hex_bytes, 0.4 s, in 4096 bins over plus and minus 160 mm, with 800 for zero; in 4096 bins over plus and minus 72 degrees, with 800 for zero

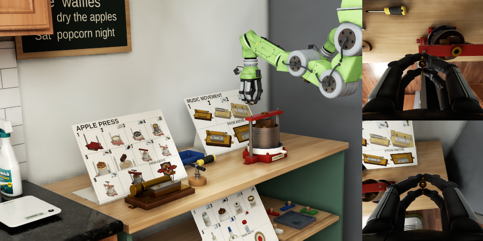R 586 255 2305, -41 76 50, 77 0 64, 0, tips 18 -5 146, 18 7 147, -18 7 145, -18 -6 145. L 287 316 2057, 0 100 0, 75 0 66, 0, tips 18 6 146, 18 -7 146, -18 -7 145, -18 6 145. Base. Camera 592, -1 19 98, 100 4 0

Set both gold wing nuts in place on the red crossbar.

7FF7C48488267EA7D6FFF8008008008008008008008008008008008008338218598017FC800FF280080E80B8008008008008008008008008008067FE7FF
